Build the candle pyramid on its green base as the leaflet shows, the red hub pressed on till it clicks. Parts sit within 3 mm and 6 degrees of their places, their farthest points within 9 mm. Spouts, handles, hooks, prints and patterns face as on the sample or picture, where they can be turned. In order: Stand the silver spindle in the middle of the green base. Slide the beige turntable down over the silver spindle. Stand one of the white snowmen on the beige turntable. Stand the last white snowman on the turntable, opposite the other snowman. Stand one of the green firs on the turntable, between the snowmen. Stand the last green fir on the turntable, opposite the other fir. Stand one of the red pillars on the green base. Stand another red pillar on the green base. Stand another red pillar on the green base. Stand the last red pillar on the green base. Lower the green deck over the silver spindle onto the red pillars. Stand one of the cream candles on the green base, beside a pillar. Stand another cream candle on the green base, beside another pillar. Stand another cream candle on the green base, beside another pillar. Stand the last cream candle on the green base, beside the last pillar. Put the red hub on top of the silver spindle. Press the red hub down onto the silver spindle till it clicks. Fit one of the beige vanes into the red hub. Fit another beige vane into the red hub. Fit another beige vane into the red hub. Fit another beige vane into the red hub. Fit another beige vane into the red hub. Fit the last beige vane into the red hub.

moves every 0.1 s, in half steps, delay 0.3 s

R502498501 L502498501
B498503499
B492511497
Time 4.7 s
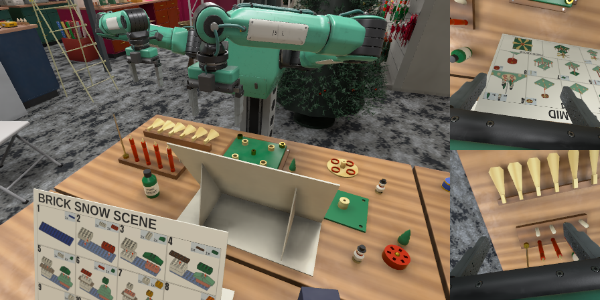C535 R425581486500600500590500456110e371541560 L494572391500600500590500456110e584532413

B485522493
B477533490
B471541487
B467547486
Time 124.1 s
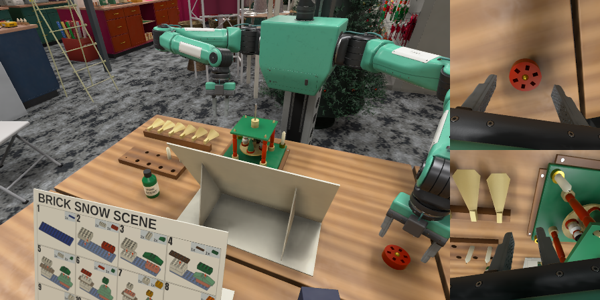C535 R488613470493596472596499473033e433555557 L605634339500600500565500424081e660560412

R388532437499582503500e513512446
R400534446498576501500e517510441
R417530454498564501500
R442528466498546501500
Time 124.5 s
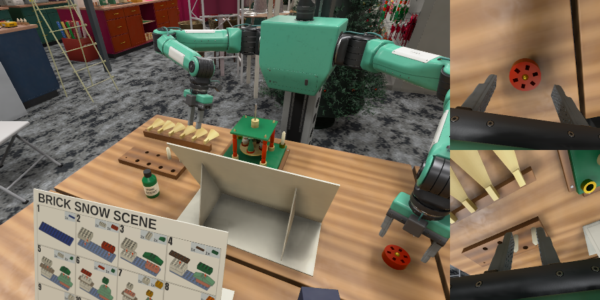C535 R466617457479596480569500428033e434557551 L605634339500600500565500424081e660560412

R465524480499530503500
R486516493499516503500
hold
R501500502
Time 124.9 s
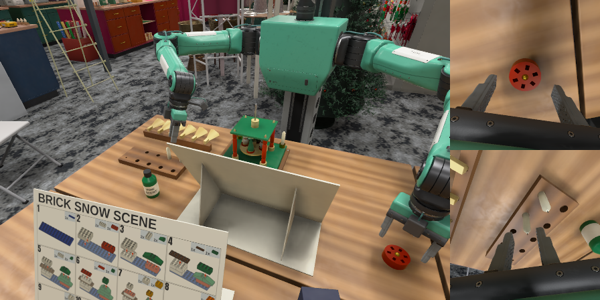C535 R447624447472596492526500404033e437560540 L605635339500600500565500424081e660560412

hold
hold
hold
R496518501502518499500
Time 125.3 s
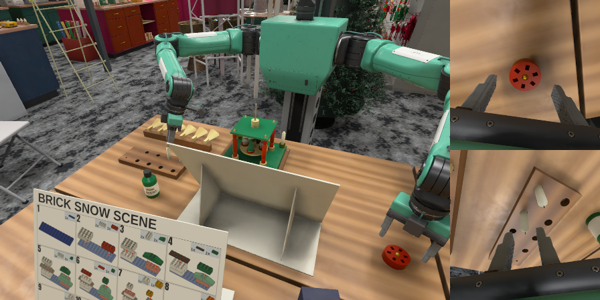C535 R446625446471596494522500402033e438560539 L605634339500600500565500424081e660560412

R490538499501532497500
R487550499499526498500
R487546502500512500500
R492528503
R498512501500500500467
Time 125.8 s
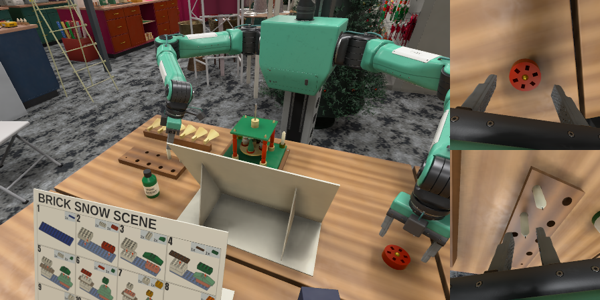C535 R445631446472596498508500400033e439564536 L605635339500600500565500424081e660560412

hold
R499500503
hold
R499494503
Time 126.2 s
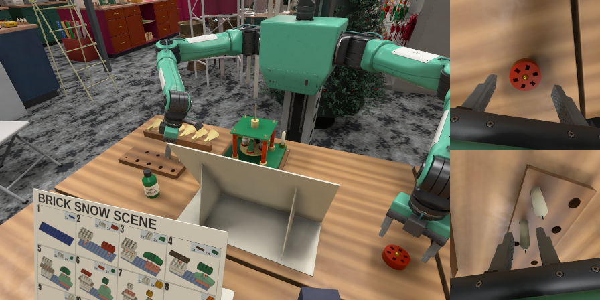C535 R443636445471596499505501400022e439566535 L605634339500600500565500424081e660560412

R501470502
R503442498498502501500
R510432479498508501500
R522442460500516500500
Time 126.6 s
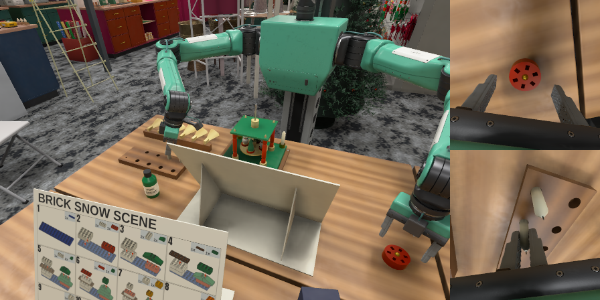C535 R443634446471596499505501400013e439565536 L605635339500600500565500424081e660560412

R541462435500526500500
R560480420500536500500
R587494429500544500500
R611502447498550501500
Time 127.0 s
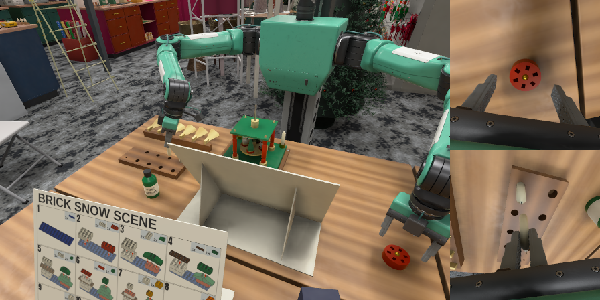C535 R446623439471596501497500400013e441561531 L605634339500600500565500424081e660560412

R626504463498552501500
R631504474500552500500
R633506480500550500500
R633508485500550500500
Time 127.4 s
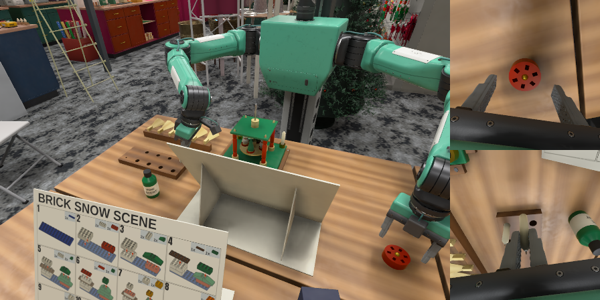C535 R470623424474596512459500409013e458562507 L605635339500600500565500424081e660560412

R634508487499550498500
R634508489497550499500
R636506493498548501500
R634506496500544500500
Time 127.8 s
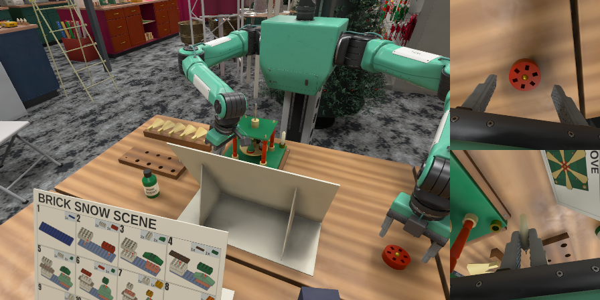C535 R499625420480596521429501430012e472565494 L605635339500600500565500424081e660560412

R620504501500538500500
R600502504500530500500
R572498508499520498500
R547496510499510498500e524492489
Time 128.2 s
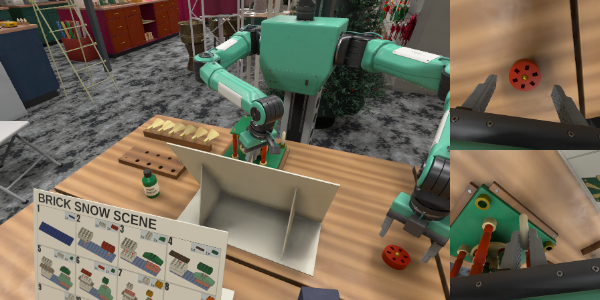C535 R523626418487596526412501453012e484568487 L605635339500600500565500424081e660560412

R523498509e513488494
Re508494497
hold
R497498502500502500500
